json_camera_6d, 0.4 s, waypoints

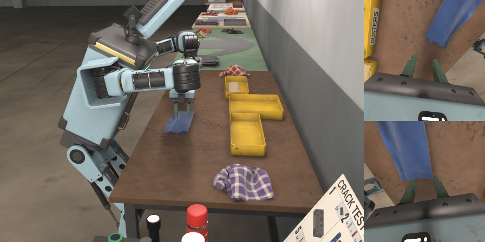R 3 -25 1745, 1 93 37, 99 4 -12, 43. L 47 -205 1978, 2 93 37, -99 8 -14, 40. Base. Camera 701, -1 -93 -37
{"right": {"position": [0.003, -0.025, 1.745], "rotation": [0.128, -0.369, 0.920, 0.992, 0.038, -0.123], "gripper": 0.043}, "left": {"position": [0.047, -0.205, 1.978], "rotation": [0.155, 0.360, -0.920, -0.988, 0.079, -0.135], "gripper": 0.040}, "base": [0.000, 0.000, 0.000]}

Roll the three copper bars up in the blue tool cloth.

{"right": {"position": [0.001, -0.021, 1.762], "rotation": [0.128, -0.369, 0.920, 0.992, 0.038, -0.123], "gripper": 0.076}, "left": {"position": [0.039, -0.156, 1.965], "rotation": [0.049, 0.366, -0.929, -0.999, 0.040, -0.037], "gripper": 0.074}, "base": [0.000, 0.000, 0.000]}
